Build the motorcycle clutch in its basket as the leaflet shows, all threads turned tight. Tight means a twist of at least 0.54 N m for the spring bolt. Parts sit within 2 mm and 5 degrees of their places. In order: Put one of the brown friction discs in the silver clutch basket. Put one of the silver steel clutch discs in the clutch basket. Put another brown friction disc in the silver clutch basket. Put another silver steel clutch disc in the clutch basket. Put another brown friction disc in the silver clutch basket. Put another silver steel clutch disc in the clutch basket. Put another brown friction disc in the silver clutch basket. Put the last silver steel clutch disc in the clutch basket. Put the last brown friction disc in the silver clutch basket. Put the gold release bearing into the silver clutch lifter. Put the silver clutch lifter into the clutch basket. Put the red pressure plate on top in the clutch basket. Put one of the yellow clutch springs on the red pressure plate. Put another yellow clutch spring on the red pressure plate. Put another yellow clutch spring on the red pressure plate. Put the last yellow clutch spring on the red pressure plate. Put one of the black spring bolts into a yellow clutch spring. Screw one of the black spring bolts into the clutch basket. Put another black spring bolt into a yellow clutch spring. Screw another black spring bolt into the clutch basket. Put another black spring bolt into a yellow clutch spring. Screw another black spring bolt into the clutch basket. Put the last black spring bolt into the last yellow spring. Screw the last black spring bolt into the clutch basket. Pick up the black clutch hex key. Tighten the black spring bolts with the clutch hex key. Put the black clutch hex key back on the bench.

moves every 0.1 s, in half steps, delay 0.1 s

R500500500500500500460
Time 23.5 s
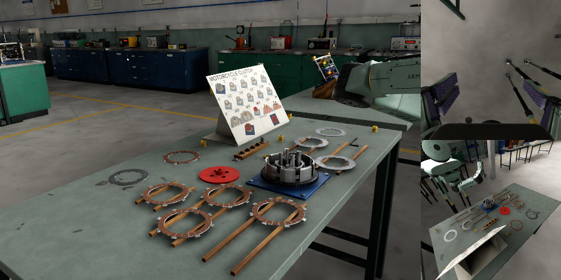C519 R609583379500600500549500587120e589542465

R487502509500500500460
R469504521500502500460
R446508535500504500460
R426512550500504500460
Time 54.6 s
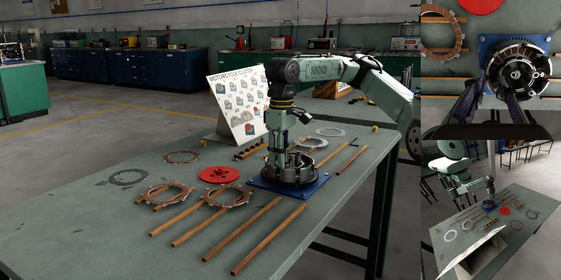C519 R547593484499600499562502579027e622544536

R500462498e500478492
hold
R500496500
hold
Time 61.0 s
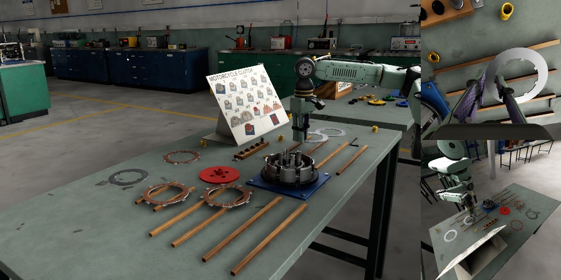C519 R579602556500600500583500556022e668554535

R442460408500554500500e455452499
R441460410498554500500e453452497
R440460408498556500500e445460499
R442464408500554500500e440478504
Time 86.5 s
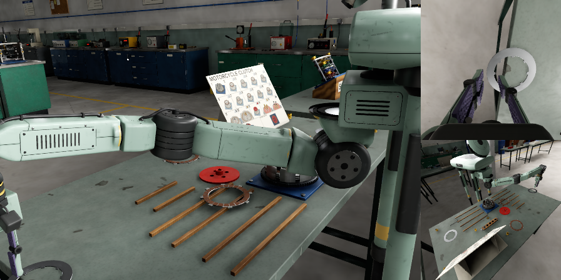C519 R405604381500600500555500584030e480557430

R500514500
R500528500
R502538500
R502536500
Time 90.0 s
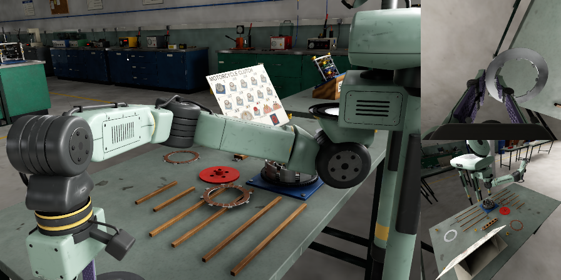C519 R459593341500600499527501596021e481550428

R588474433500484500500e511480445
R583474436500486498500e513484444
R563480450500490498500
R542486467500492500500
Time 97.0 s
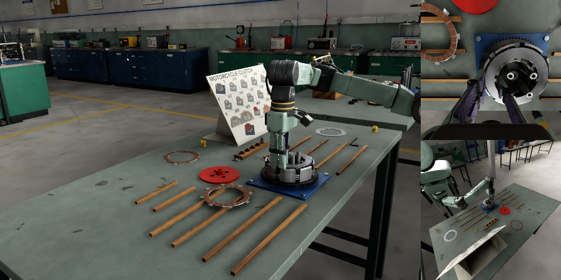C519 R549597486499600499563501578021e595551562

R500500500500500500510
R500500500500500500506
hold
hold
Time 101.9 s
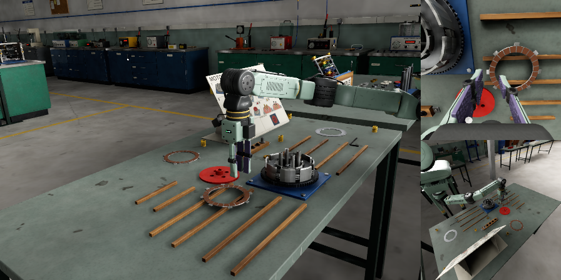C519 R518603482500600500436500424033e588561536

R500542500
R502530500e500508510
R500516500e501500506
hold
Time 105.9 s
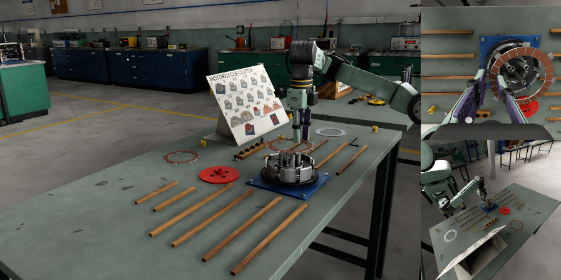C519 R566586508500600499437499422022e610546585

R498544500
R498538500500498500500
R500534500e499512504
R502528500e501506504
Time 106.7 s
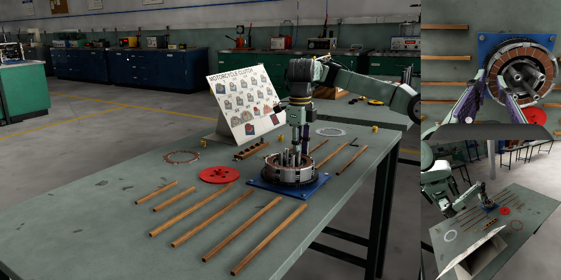C519 R566599508501600500439500421022e609552587

hold
R500500500500500500510
R500500500500500500505
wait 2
R500500500
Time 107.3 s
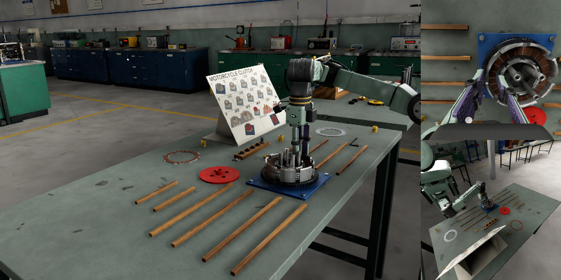C519 R566599508501600500439500421027e609552586

hold
R500486500
R500464500
R500448500
R500448500
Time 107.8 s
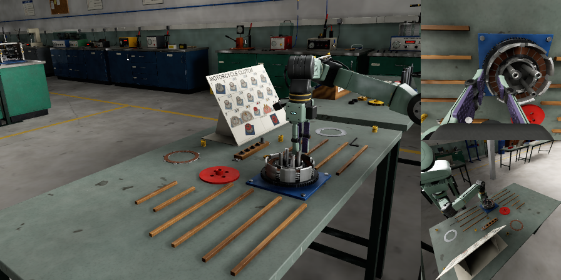C519 R566593508501600500439500421027e609549586

R500462500e503480493
R500482500e503484495
hold
hold
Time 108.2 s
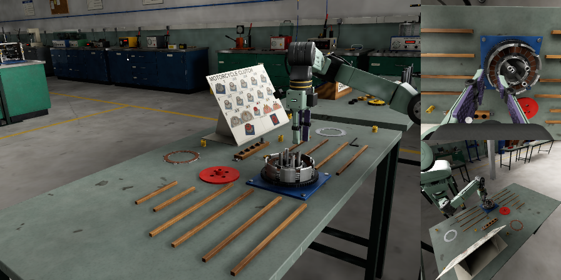C519 R566587508501600500439500421027e609546585

hold
hold
R510504518500500500503
R523506542500500500503
R536510568
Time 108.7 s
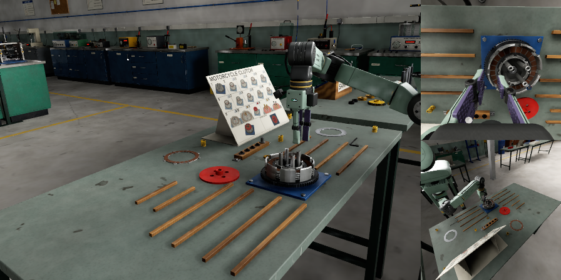C519 R567587509501600500439500421027e610547586

R546512585e566516572
R552512594e589494576
R555514599e603486573
R554514597e599506566
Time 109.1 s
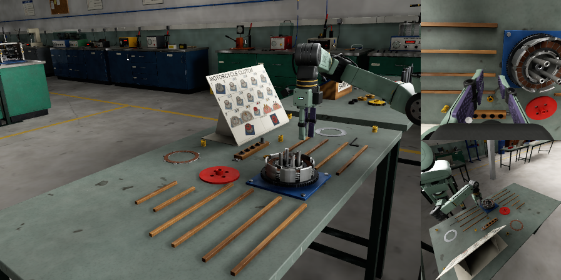C519 R578590529500600499439499421030e630548605

R555514599e600518559
R555514599e612500549
R555514599e617500542
R554514597e611518535
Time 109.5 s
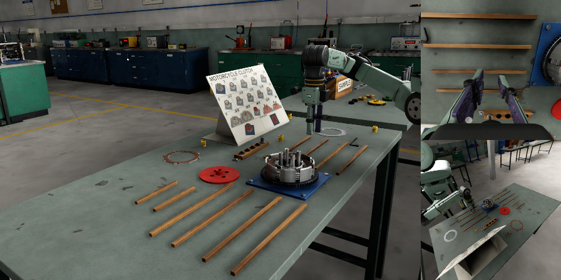C519 R588593549500600499439499421030e648549614

R552514597e615504522
R555514601500502500500e621502512
R554512597e609510504
R554514597e611498494
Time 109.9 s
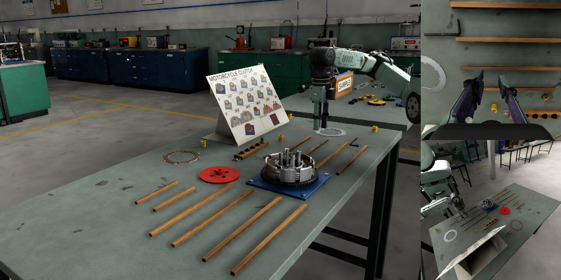C519 R600596570500600499438499421030e674552620

R555514599e602500487
R552512594e585518489
R545512583e573510485
R536510564e555486481
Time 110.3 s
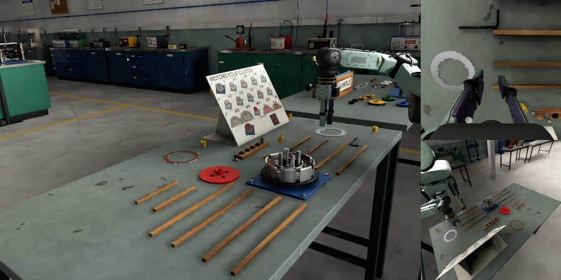C519 R612599591500600499438499422030e697554618

R523506544e536484485
R511502522
R504500507
hold
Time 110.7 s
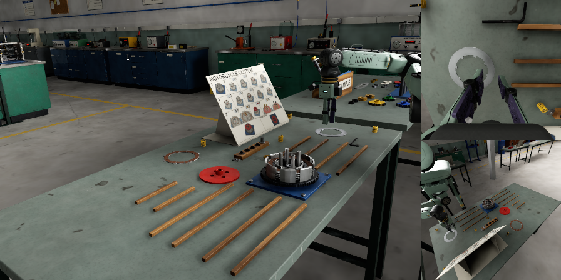C519 R618600602500600499438499422030e706553615

hold
hold
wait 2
R498520500502502500500
R498538498
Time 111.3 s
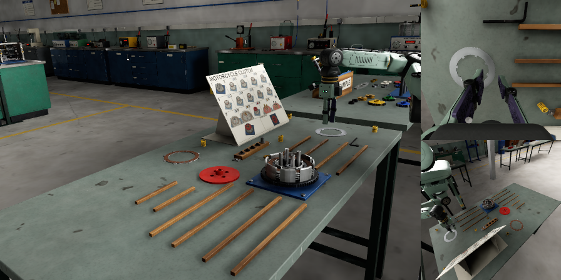C519 R618600602500600499438499422030e706553615

R498548498
R498548500e501520504
R498542500e498512502
R500530500
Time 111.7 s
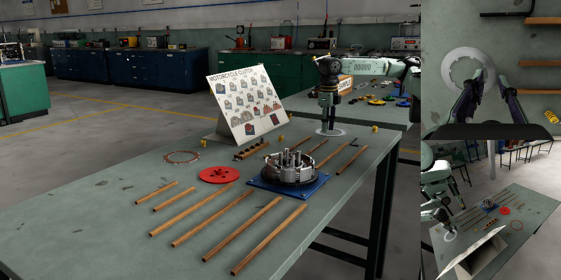C519 R617610602500600500437500422030e706557616

R500516500
R502506502
R513506516
R527506533
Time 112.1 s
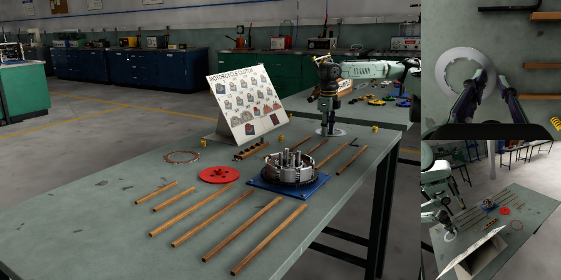C519 R617613602500600500437500422030e706558617

R538504545
R541504551500500500497e545510483
R541504553500500500496e543506481
R541504553502500500509e541506481
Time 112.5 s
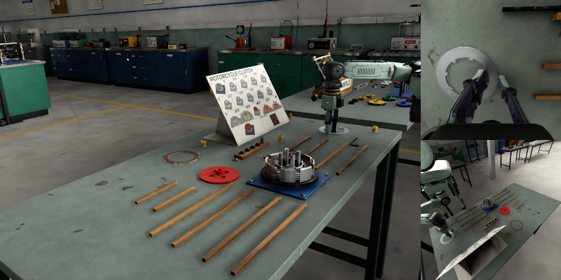C519 R624613611500600500437500422029e714561614

R543506552e537510482
R543506550e533510483
R541506553e529508484
R541506553e527506484
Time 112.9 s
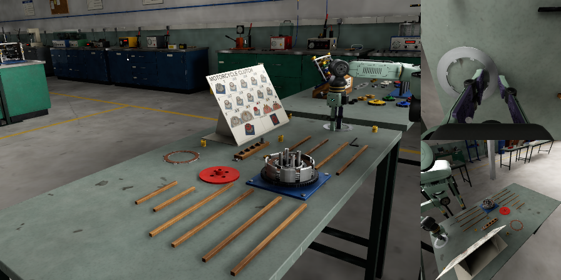C519 R634613623500600500437500422029e723563609

R538506545e520506488
R532506536e514506491
R519506521e507500494
R508506509
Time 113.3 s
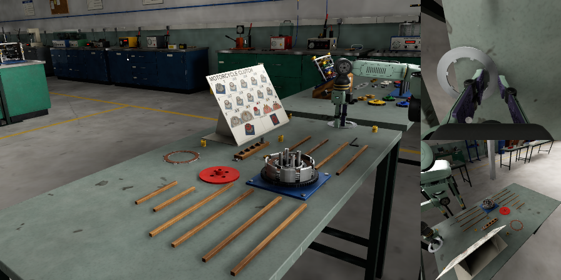C519 R640613631500600500437500422029e727564607

R503506504
hold
hold
R503484504
R510464510500504498500
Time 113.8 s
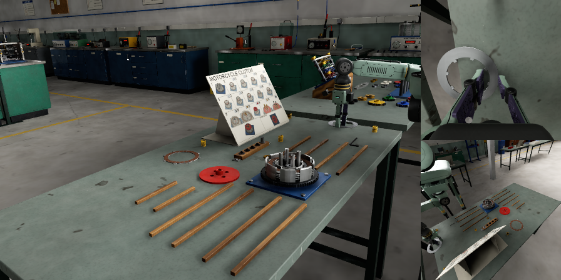C519 R641613632500600500437500422029e727563607

R530460529500512500503
R548470547502522500503e523484481
R561482557500526500503e526486478
R563488559500526500500e523492481
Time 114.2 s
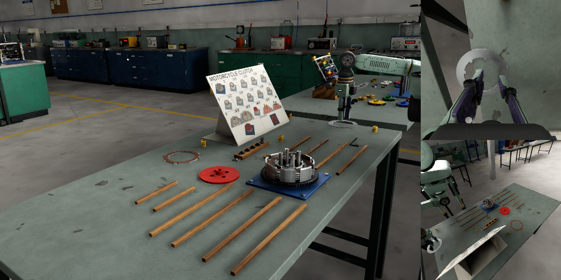C519 R647606638500600500430500428032e730560605

R553494548500522500500e518500486
R535496534502516500500e509498492
R520498518502510498500
hold
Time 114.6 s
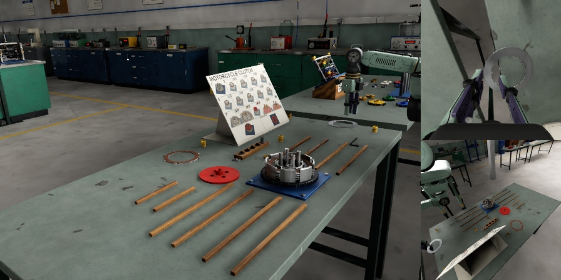C519 R658604648500600500419500441032e734560602

R500500500500500500500
hold
hold
R498524498
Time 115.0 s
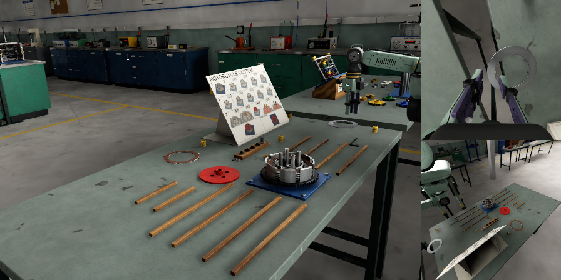C519 R659604649500600500419500442032e734559601

R497546496500498500500
R497548496
R500536498e504516499
R500520500e505506497
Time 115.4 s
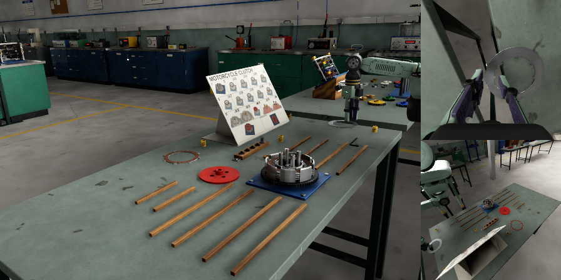C519 R659612649500600500419500441032e735564602

Re504498497
hold
hold
R500500500500500500478
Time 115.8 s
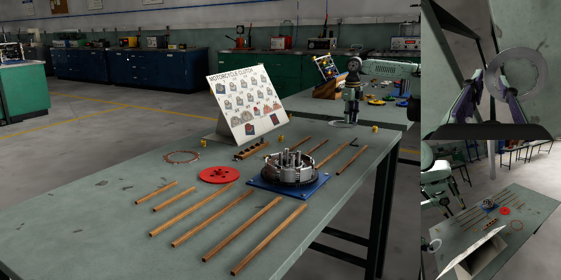C519 R659614649500600500419500441032e735564601

hold
hold
hold
hold
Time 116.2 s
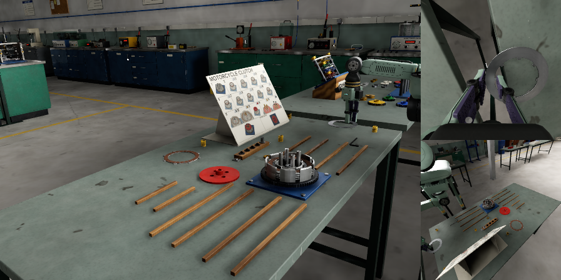C519 R659614649500600500419500441022e735564601

hold
hold
hold
hold
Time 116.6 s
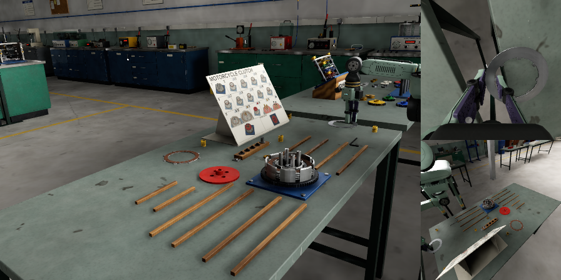C519 R659614649500600500419500441022e735564601

hold
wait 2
R497480495
R491462486
R473462457500498500500
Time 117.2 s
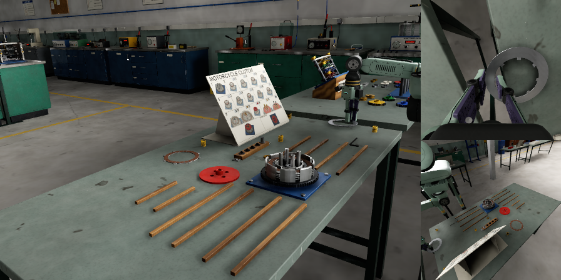C519 R658610647500600500419500441021e735562601

R453474428500496500500e491480504
R439478412500494500500e482478510
R436476405498494500500e475480515
R435476401498494500500e467478519
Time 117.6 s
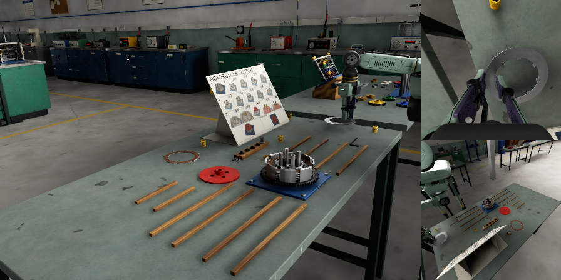C519 R648605632500600501421501439021e733559602

R435478401498494500500e461472520
R433478403498494500500e454470524
R433476403e446468525
R435476403498496502500e438468525
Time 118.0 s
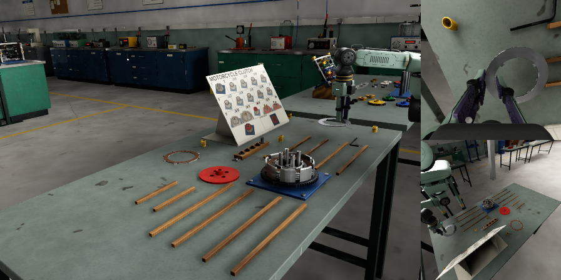C519 R632600608501600501424501435021e721551608

R435476401498494502500e431466524
R433476401498494500500e419460523
R433478403498494500500e412458518
R433480403498494500500e402470520
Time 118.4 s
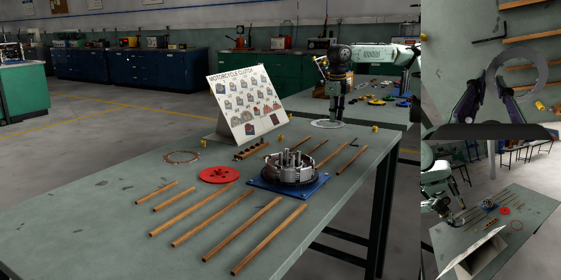C519 R620595589501600501426502433021e708544612

R433482403498494502500e391494524
R433484401496494503500
R433488401496496501500e373502509
R433488401498496500500e367498498
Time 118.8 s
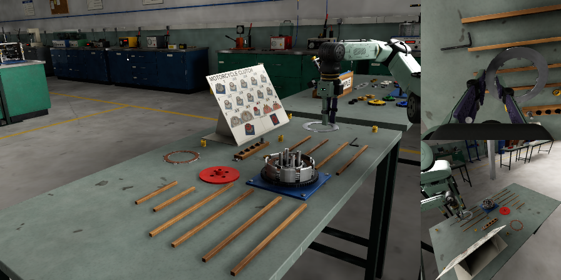C519 R605592568500600501429501430021e685539615

R433490401500494502500e363510491
R435490401498494502500
R435492401498494500500
R435490403498494500500e377506456
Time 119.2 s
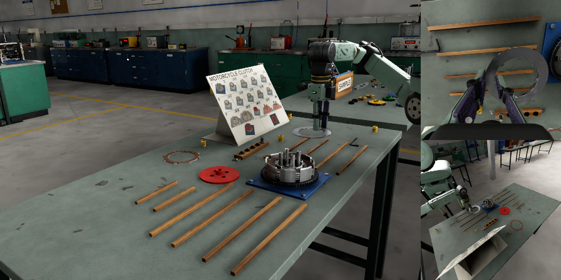C519 R591590546501600500432501427021e655540613

R433490401498494502500
R433492403498496502500
R433490403500496502500e407484425
R438490408500494502500e421484424
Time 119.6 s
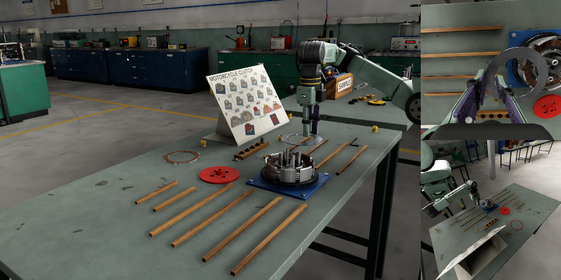C519 R575587522501600501435502424021e624538596

R444490415498494502500e427504431
R456492435e438524447
R469496457498498502500
R483498479
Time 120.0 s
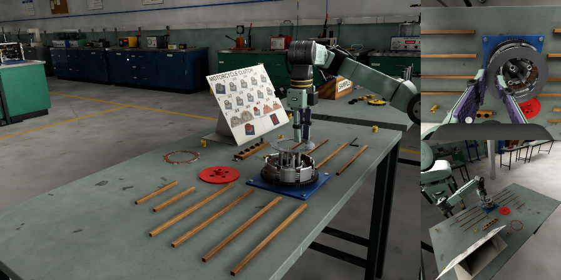C519 R566586508501600500437501422021e612540585

R495498495
hold
hold
hold
hold
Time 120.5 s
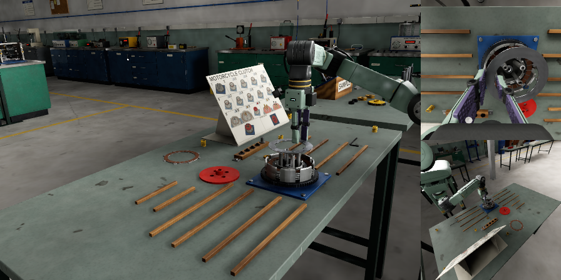C519 R565586506500600500438500422021e610541583

hold
R498516500
R498534502498498500500
R498538502
R498534500
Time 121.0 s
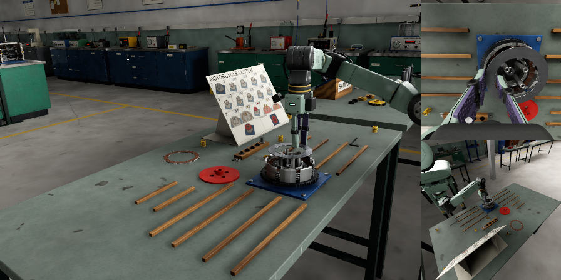C519 R565591507500600500438500421021e610543583

R500528500
R500524500e501506504
R500512500
hold
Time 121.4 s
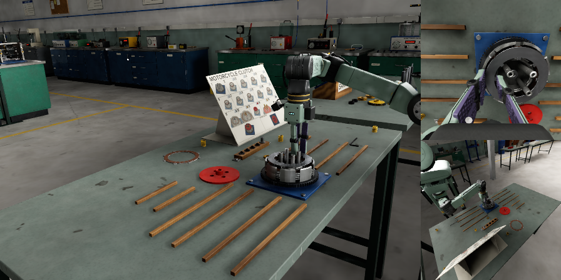C519 R564597506500600499438500421021e609546584

R500500500
hold
hold
hold
R500500500500500500510
R500500500500500500506
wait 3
